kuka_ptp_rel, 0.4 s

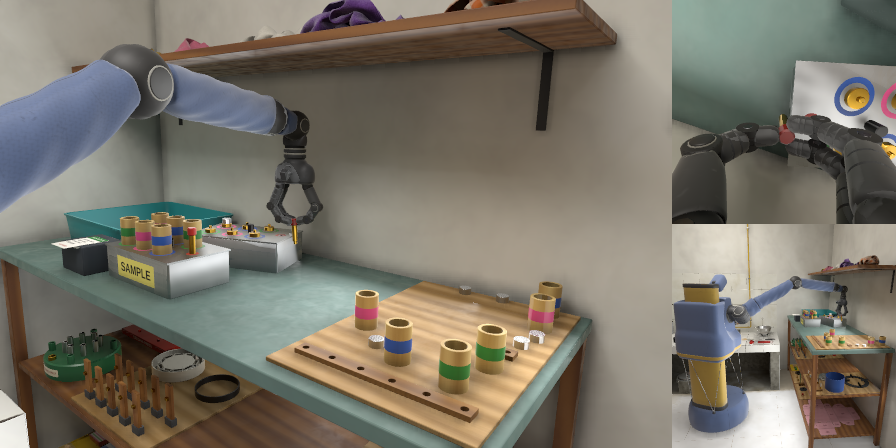R joints -41 137 -35 43 -15 79 71, 647 -1069 120, 0 0 -100, 76 65 0, 6, tips 0 -16 158, 15 12 160, -15 13 160. Torso joints 390. Base. Camera -522 -525 372, 85 -49 -19, -50 -87 2

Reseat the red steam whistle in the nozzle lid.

PTP_REL {A1 2.00, A2 0.08, A3 1.62, A4 -1.03, A5 -0.51, A6 1.71, A7 0.41}
GRIP(0.0)
SET_thumb({thumb_x 0.0, thumb_y 0.0, thumb_z 1.0})
